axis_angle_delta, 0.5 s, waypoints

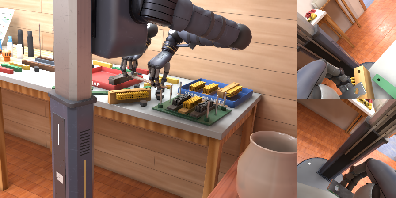R 277 -47 128, 0 -1 -100, -100 -4 0, 17, tips 15 32 124, 23 64 125, 6 64 125, -10 43 56, -22 42 51. L 269 140 128, 0 0 -100, 100 4 0, 17, tips 15 -29 124, 24 -60 125, 6 -61 125, -10 -43 56, -22 -42 51. Base. Camera -775 -1063 561, 66 68 -32, 73 -68 6

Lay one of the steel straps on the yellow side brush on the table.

right position: -4.2 9.7 -4.8; rotation: 0.05 0.01 -1.00 5.5; gripper: 0.2; thumb: 0.2 1.6 -0.5; index: -0.1 -0.8 -0.3; middle: 0.0 -0.9 -0.4; ring: 0.0 0.0 0.0; little: 0.1 -0.1 0.1
left position: -2.4 9.6 -4.8; rotation: 0.09 0.08 -0.99 5.2; gripper: 0.2; thumb: 0.2 -1.8 -0.6; index: -0.2 0.9 -0.3; middle: -0.1 1.0 -0.4; ring: 0.0 0.0 0.0; little: 0.1 0.1 0.1
base: 0.0 0.0 0.0
